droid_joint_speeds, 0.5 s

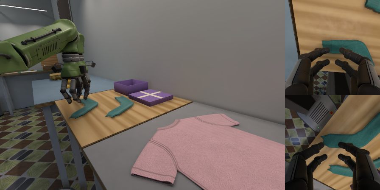R joints -41 -34 56 90 121 147 113, 306 -3 74, 0 0 -100, 66 75 0, 35, tips 18 -29 146, 18 23 145, -18 23 145, -18 -23 145. L joints -4 -50 74 81 131 133 -125, 357 179 73, 0 0 -100, 18 -98 0, 23, tips 18 24 145, 18 -15 143, -18 -15 143, -18 15 143. Torso joints 720. Base. Camera 242 -617 241, 51 81 -28, 84 -54 -4

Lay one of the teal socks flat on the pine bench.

[-0.01, 0.01, -0.02, 0.00, 0.01, -0.01, 0.02, 0.65, 0.000, -0.011, 0.004, 0.000, 0.025, 0.006, 0.000, 0.025, 0.006, 0.000, -0.025, 0.006, 0.00, 0.00, 0.00, 0.00, 0.00, 0.00, 0.00, 0.68, 0.000, 0.000, 0.000, 0.000, -0.004, 0.000, 0.000, -0.004, 0.000, 0.000, 0.004, 0.000, 0.000, 0.000, 0.000, 0.000]
